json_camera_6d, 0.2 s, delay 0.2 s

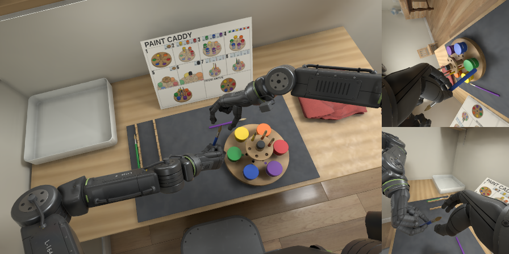R 92 -11 668, -21 78 59, -88 -41 22, 38, tips 13 14 105, 20 65 105, 5 65 105, -8 34 55, -18 33 50. L 71 65 717, 20 -54 81, -95 -30 3, 4, tips 12 -30 105, 20 -47 106, 5 -47 105, -8 -35 50, -18 -34 45. Base. Camera 894, -9 -39 -91
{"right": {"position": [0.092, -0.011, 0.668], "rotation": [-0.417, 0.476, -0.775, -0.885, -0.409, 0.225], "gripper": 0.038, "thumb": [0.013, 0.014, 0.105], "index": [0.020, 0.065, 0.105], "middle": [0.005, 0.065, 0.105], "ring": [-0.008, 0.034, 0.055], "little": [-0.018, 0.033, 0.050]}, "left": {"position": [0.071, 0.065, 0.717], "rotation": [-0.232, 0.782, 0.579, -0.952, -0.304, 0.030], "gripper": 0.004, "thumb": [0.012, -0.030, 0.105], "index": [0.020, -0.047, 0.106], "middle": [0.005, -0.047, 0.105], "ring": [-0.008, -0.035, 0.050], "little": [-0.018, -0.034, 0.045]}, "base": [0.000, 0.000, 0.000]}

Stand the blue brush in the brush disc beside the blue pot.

{"right": {"position": [0.088, -0.007, 0.671], "rotation": [-0.419, 0.485, -0.768, -0.888, -0.396, 0.234], "gripper": 0.032, "thumb": [0.013, 0.018, 0.105], "index": [0.020, 0.062, 0.106], "middle": [0.005, 0.061, 0.105], "ring": [-0.008, 0.034, 0.055], "little": [-0.018, 0.033, 0.049]}, "left": {"position": [0.071, 0.065, 0.716], "rotation": [-0.232, 0.782, 0.579, -0.952, -0.305, 0.030], "gripper": 0.000, "thumb": [0.012, -0.036, 0.103], "index": [0.019, -0.045, 0.105], "middle": [0.005, -0.043, 0.103], "ring": [-0.008, -0.035, 0.049], "little": [-0.018, -0.034, 0.045]}, "base": [0.000, 0.000, 0.000]}
